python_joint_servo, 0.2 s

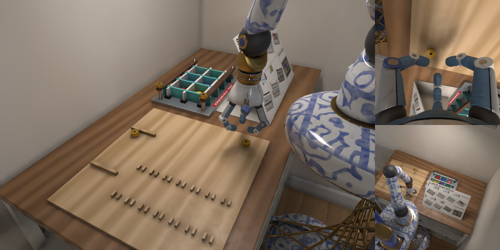R joints -45 28 -32 142 50 20 -19, 337 79 68, 1 1 -100, 98 -22 0, 36, tips 0 -26 133, 23 13 133, -23 13 133. Torso joints 574. Base. Camera 170 684 522, 40 -70 -59, -87 -48 -2
arm.servo_j([-0.790, 0.497, -0.562, 2.473, 0.876, 0.348, -0.339])
arm.gripper.move(0.036)
arm.move_thumb(0.000, -0.026, 0.133)
arm.move_index(0.023, 0.013, 0.133)
arm.move_middle(-0.023, 0.013, 0.133)
torso.move(0.574)
base.move(0.000, 0.000, 0.000)

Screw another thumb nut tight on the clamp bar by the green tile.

arm.servo_j([-0.662, 0.527, -0.384, 2.513, 1.020, 0.233, -0.485])
